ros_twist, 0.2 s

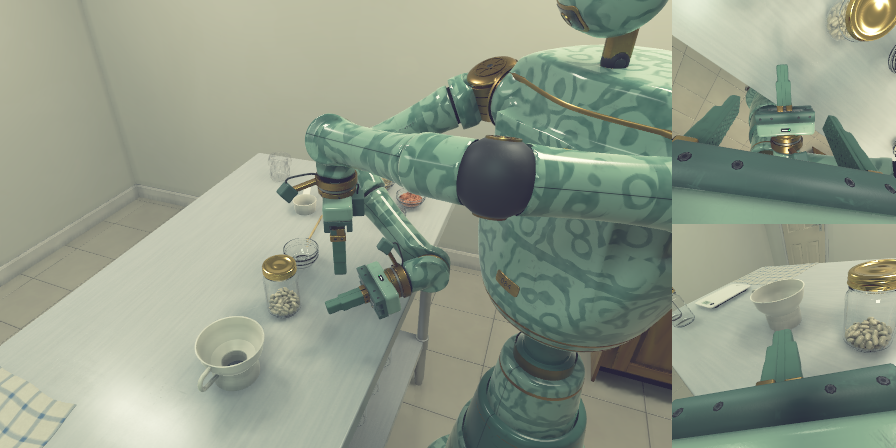R 435 -137 99, 98 -8 -18, -8 -100 0, 0. L 414 -137 230, -1 0 -100, -36 -93 0, 97. Camera 653 512 729, -28 -79 -54, -93 36 -4

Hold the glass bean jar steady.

right_twist: {linear: {x: -0.001, y: 0.002, z: -0.001}, angular: {x: 0.00, y: 0.00, z: 0.00}}
right_gripper: {position: 0.000}
left_twist: {linear: {x: 0.000, y: 0.000, z: 0.000}, angular: {x: 0.00, y: 0.00, z: 0.00}}
left_gripper: {position: 0.097}
